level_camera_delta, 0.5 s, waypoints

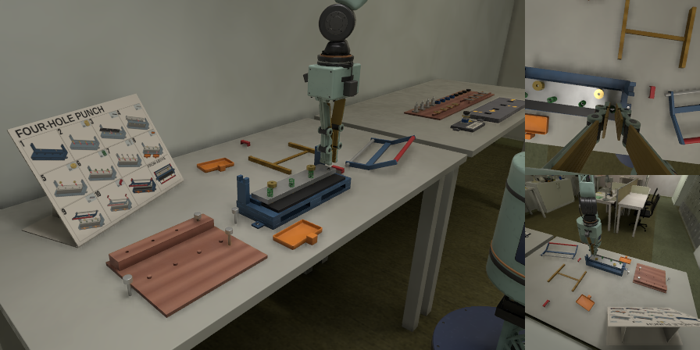R 181 386 1059, 0 100 0, 70 0 71, 13. Base. Camera 486, 0 39 92, 100 0 0

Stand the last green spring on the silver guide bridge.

R501512499500500500497 B500500500
